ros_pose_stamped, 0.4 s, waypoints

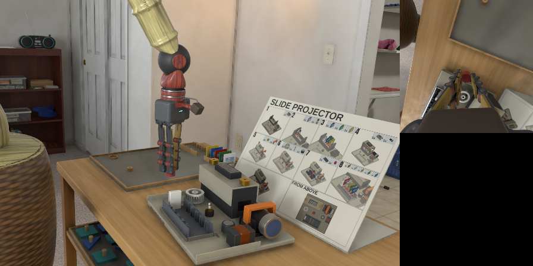R 478 -139 93, 0 1 -100, 96 27 0, 23. Base. Camera -126 -936 435, 64 73 -24, 76 -65 5
pose: {position: {x: 0.4781, y: -0.1389, z: 0.0934}, orientation: {x: -0.605, y: -0.796, z: -0.003, w: 0.002}}
gripper: {position: 0.0233}
base: {forward: 0.0000, left: 0.0000, turn_left: 0.000}

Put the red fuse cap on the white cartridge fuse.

pose: {position: {x: 0.4682, y: -0.2763, z: 0.1039}, orientation: {x: -0.488, y: -0.873, z: 0.002, w: -0.003}}
gripper: {position: 0.0000}
